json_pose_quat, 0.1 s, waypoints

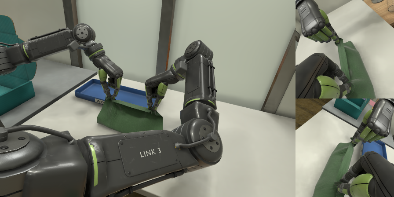R 518 -201 116, -18 0 -98, -2 100 1, 0, tips 15 42 126, 16 56 127, 7 45 62, -10 42 56, -22 42 51. L 503 -36 117, -18 -4 -98, -21 98 0, 0, tips 16 -47 123, 15 -61 125, 7 -45 63, -10 -43 56, -22 -42 51. Base. Camera -17 -419 499, 78 35 -52, 44 -89 6
{"right": {"position": [0.518, -0.201, 0.116], "rotation": [0.090, 0.013, -0.996, -0.003], "gripper": 0.000, "thumb": [0.015, 0.042, 0.126], "index": [0.016, 0.056, 0.127], "middle": [0.007, 0.045, 0.062], "ring": [-0.010, 0.042, 0.056], "little": [-0.022, 0.042, 0.051]}, "left": {"position": [0.503, -0.036, 0.117], "rotation": [0.090, 0.106, -0.990, 0.009], "gripper": 0.000, "thumb": [0.016, -0.047, 0.123], "index": [0.015, -0.061, 0.125], "middle": [0.007, -0.045, 0.063], "ring": [-0.010, -0.043, 0.056], "little": [-0.022, -0.042, 0.051]}, "base": [0.000, 0.000, 0.000]}

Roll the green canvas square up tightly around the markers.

{"right": {"position": [0.541, -0.201, 0.106], "rotation": [0.097, 0.012, -0.995, -0.003], "thumb": [0.016, 0.058, 0.120], "index": [0.019, 0.039, 0.121], "middle": [0.007, 0.045, 0.063], "little": [-0.021, 0.041, 0.052]}, "left": {"position": [0.525, -0.036, 0.107], "rotation": [0.098, 0.108, -0.989, 0.009], "thumb": [0.016, -0.055, 0.120], "index": [0.017, -0.050, 0.122], "ring": [-0.010, -0.042, 0.056], "little": [-0.021, -0.041, 0.051]}}
